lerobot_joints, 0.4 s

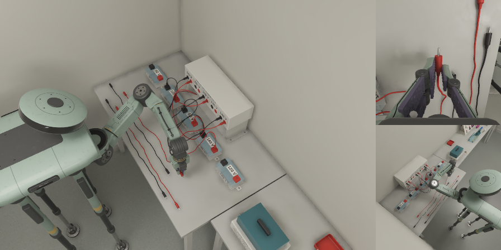R joints -25 106 79 120 -110 -91 -3, 545 -247 91, 1 0 -100, -100 7 -1, 10. Torso joints 589. Base. Camera 164 -962 1669, 29 49 -82, 86 -52 0
{"j1.pos": -25.2, "j2.pos": 106.4, "j3.pos": 78.5, "j4.pos": 119.8, "j5.pos": -109.5, "j6.pos": -91.3, "j7.pos": -2.6, "grip.pos": 9, "t1.pos": 589.1, "forward.pos": 0.0, "left.pos": 0.0, "turn_left.pos": 0.0}

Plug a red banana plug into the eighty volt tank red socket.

{"j1.pos": -39.3, "j2.pos": 104.3, "j3.pos": 68.4, "j4.pos": 123.3, "j5.pos": -114.1, "j6.pos": -99.5, "j7.pos": 16.2, "grip.pos": 0, "t1.pos": 588.9, "forward.pos": 0.2, "left.pos": 0.0, "turn_left.pos": 0.0}
